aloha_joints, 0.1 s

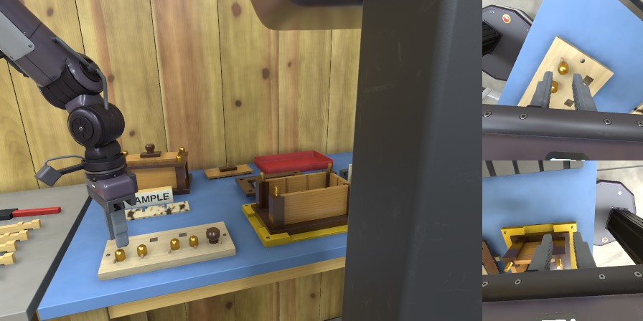R joints 90 46 -126 124 -58 -19 62, 316 -178 138, 0 1 -100, -98 -19 0, 28. L joints 67 91 -124 120 -36 -24 53, 212 373 65, 0 -1 -100, 80 61 0, 27. Torso joints 936. Base. Camera -297 173 351, 95 -6 -29, -8 -100 -4
[1.162, 1.581, -2.170, 2.088, -0.621, -0.424, 0.933, 0.25, 1.569, 0.803, -2.199, 2.161, -1.018, -0.338, 1.074, 0.26, 0.936, 0.000, 0.000, 0.000]

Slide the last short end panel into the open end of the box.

[1.162, 1.582, -2.171, 2.087, -0.621, -0.422, 0.931, 0.25, 1.504, 1.027, -2.162, 2.127, -1.008, -0.360, 0.817, 0.26, 0.936, 0.000, 0.000, 0.000]
